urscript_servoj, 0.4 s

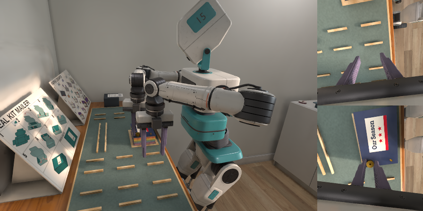R joints 97 -5 -86 76 -84 95 7, 418 98 72, 0 0 -100, -96 27 0, 22. L joints 131 64 -120 119 -72 88 141, 380 295 91, 1 0 -100, -100 -2 -1, 60. Torso joints 305. Base. Camera 503 885 505, -21 -91 -35, -98 21 3
servoj([1.7006, -0.0869, -1.4948, 1.3272, -1.4603, 1.6631, 0.1265]) # right
rq_move(211) # right
servoj([2.2786, 1.1215, -2.0892, 2.0730, -1.2556, 1.5440, 2.4594]) # left
rq_move(135) # left
set_torso([0.305])
set_base([0.000, 0.000, 0.0000])

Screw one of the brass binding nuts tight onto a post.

servoj([1.7002, -0.0888, -1.4947, 1.3233, -1.4607, 1.6641, 0.1017]) # right
rq_move(232) # right
set_base([0.000, 0.000, -0.0002])
